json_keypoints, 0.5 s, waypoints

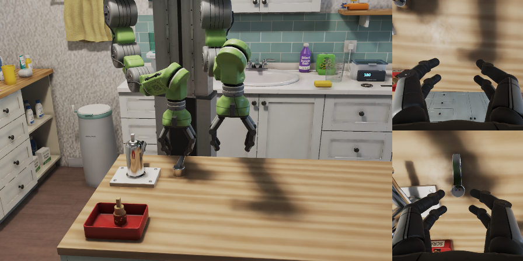R 411 154 94, -1 0 -100, -17 99 0, 47, tips 18 -32 147, 18 32 147, -18 31 146, -18 -31 146. L 535 369 189, -1 0 -100, -20 98 0, 70, tips 19 43 147, 18 -43 147, -18 -43 147, -18 43 146. Base. Camera 1562 591 633, -89 -29 -36, -30 95 -2
{"right": {"points": [411.7, 154.4, 213.5, 416.6, 120.9, 93.6, 405.2, 187.1, 93.4], "thumb": [18.4, -31.7, 146.6], "index": [18.4, 31.5, 146.7], "middle": [-18.4, 31.1, 146.3], "ring": [-18.4, -31.0, 146.1]}, "left": {"points": [535.9, 368.8, 308.8, 526.5, 412.9, 188.9, 544.0, 324.8, 188.7], "thumb": [18.5, 42.8, 146.6], "index": [18.4, -43.1, 147.0], "middle": [-18.4, -42.8, 146.8], "ring": [-18.4, 43.1, 146.4]}, "base": [0.0, 0.0, 0.000]}

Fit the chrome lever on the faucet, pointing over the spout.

{"right": {"points": [412.4, 154.4, 167.2, 417.6, 121.2, 47.1, 406.1, 187.7, 47.2], "thumb": [18.4, -31.8, 146.6], "index": [18.4, 31.7, 146.7], "middle": [-18.4, 30.8, 146.3], "ring": [-18.4, -31.2, 146.0]}, "left": {"points": [535.6, 368.8, 308.9, 526.2, 413.1, 189.0, 543.8, 324.6, 188.8], "thumb": [18.5, 43.0, 146.6], "index": [18.4, -43.4, 147.0], "middle": [-18.4, -43.2, 146.9], "ring": [-18.4, 43.4, 146.4]}, "base": [0.0, 0.1, 0.001]}
